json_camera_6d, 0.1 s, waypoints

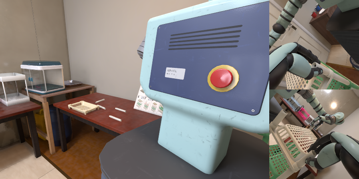R 665 -20 579, -39 84 37, -81 -50 29, 10, tips 13 26 104, 21 49 105, 4 48 105. L 395 -54 672, -1 99 13, -32 -13 94, 9, tips 12 -27 104, 19 -47 105, 6 -50 105. Base. Camera 1109, 2 -97 -24
{"right": {"position": [0.665, -0.020, 0.579], "rotation": [-0.434, 0.189, -0.881, -0.814, -0.501, 0.294], "gripper": 0.010, "thumb": [0.013, 0.026, 0.104], "index": [0.021, 0.049, 0.105], "middle": [0.004, 0.048, 0.105]}, "left": {"position": [0.395, -0.054, 0.672], "rotation": [-0.948, 0.035, -0.315, -0.317, -0.129, 0.940], "gripper": 0.009, "thumb": [0.012, -0.027, 0.104], "index": [0.019, -0.047, 0.105], "middle": [0.006, -0.050, 0.105]}, "base": [0.000, 0.000, 0.000]}

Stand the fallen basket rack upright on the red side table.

{"right": {"position": [0.665, -0.020, 0.580], "rotation": [-0.447, 0.185, -0.875, -0.806, -0.509, 0.304], "gripper": 0.000, "thumb": [0.014, 0.047, 0.096], "index": [0.017, 0.036, 0.099], "middle": [0.004, 0.039, 0.101]}, "left": {"position": [0.397, -0.055, 0.672], "rotation": [-0.947, 0.033, -0.319, -0.321, -0.127, 0.939], "gripper": 0.000, "thumb": [0.015, -0.051, 0.095], "index": [0.018, -0.037, 0.101], "middle": [0.004, -0.037, 0.098]}, "base": [-0.042, 0.016, 0.043]}
